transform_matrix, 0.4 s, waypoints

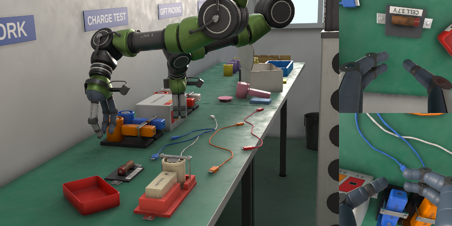R 396 -90 870, 0 -2 -100, -36 93 -2, 23, tips 0 -20 129, 12 20 131, -12 20 131. L 494 251 916, -1 -1 -100, 0 100 -1, 24, tips 0 21 146, 12 -20 146, -12 -21 147. Base. Camera -116 1325 1263, 35 -90 -24, -94 -35 -5
right matrix: -0.931 -0.364 0.001 0.396 -0.364 0.931 -0.019 -0.090 0.006 -0.018 -1.000 0.870; gripper: 0.023; thumb: 0.000 -0.020 0.129; index: 0.012 0.020 0.131; middle: -0.012 0.020 0.131
left matrix: -1.000 0.001 -0.013 0.494 0.002 1.000 -0.006 0.251 0.013 -0.006 -1.000 0.916; gripper: 0.024; thumb: 0.000 0.021 0.146; index: 0.012 -0.020 0.146; middle: -0.012 -0.021 0.147
base: 0.000 0.000 0.000

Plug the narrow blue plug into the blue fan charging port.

right matrix: -0.660 -0.751 0.030 0.403 -0.751 0.660 -0.029 -0.065 0.002 -0.042 -0.999 0.827; gripper: 0.022; index: 0.012 0.020 0.130; middle: -0.012 0.020 0.130
left index: 0.012 -0.019 0.147; middle: -0.012 -0.020 0.147
